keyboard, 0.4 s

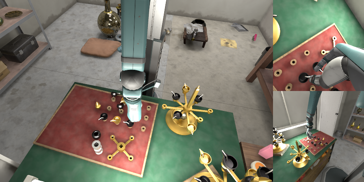R 16 567 364, 2 80 61, -3 61 -79, 5, tips 15 32 125, 16 61 126, 6 43 74. Base. Camera 700, 3 77 64, 100 -3 0

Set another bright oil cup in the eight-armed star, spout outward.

> a64 f42 s16 q18 x1
